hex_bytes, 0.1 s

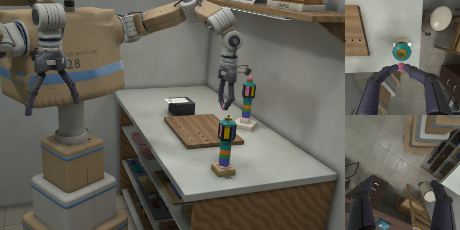R -309 347 1017, 0 100 0, 66 0 75, 126, tips 0 -74 146, 0 74 147. L 209 430 1332, 0 100 0, 32 0 -95, 9, tips 0 10 145, 0 -15 146. Base. Camera 701, 2 34 94, 100 -5 0

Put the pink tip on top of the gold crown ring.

800800800800800800000800800800800800800800800800800800800FFF8008008008007FE7F2800800800
